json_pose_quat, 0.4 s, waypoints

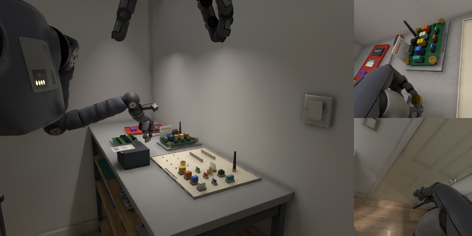R 400 -270 454, 0 0 -100, 100 0 0, 96, tips 15 -12 123, 21 106 124, 4 106 125, -13 107 122, -28 104 102. L 321 525 75, 0 0 -100, -44 -90 0, 7, tips 16 -31 124, 15 -62 126, 7 -45 63, -10 -43 56, -22 -41 51. Base. Camera 390 -574 414, 6 97 -21, 100 -6 0
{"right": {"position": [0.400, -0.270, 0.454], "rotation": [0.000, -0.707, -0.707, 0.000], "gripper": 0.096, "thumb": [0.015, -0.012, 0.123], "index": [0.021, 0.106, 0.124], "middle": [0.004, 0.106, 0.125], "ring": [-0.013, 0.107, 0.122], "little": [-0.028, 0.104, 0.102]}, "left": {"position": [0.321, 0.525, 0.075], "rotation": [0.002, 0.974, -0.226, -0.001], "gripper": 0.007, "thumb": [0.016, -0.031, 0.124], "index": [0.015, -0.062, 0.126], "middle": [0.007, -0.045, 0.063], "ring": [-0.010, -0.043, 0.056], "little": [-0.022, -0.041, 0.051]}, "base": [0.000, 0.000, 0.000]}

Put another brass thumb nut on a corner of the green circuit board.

{"left": {"position": [0.279, 0.599, 0.067], "rotation": [-0.002, 0.986, -0.164, 0.001], "gripper": 0.000, "thumb": [0.017, -0.046, 0.120], "index": [0.018, -0.046, 0.120], "middle": [0.007, -0.045, 0.064], "ring": [-0.010, -0.044, 0.056], "little": [-0.021, -0.041, 0.052]}}
